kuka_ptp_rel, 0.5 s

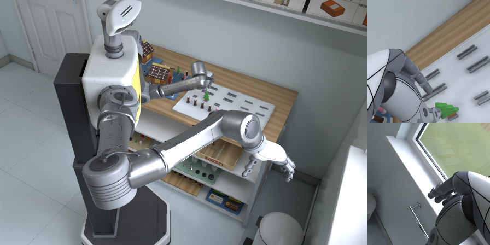R joints 78 108 -66 128 86 -61 46, 543 -444 495, 0 0 -100, 100 0 0, 104, tips 9 -10 133, 25 112 135, 7 113 135, -11 113 131. L joints 0 16 1 114 -18 -93 58, 481 473 100, 3 5 -100, -49 -87 -6, 15, tips 15 -29 134, 17 -73 136, 7 -47 80, -11 -43 71. Torso joints 841. Base. Camera 251 -1039 1265, 5 72 -69, 100 -3 4

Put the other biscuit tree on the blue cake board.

L: PTP_REL {A1 -0.17, A2 0.03, A3 0.12, A4 -0.10, A5 0.08, A6 0.28, A7 -0.02}
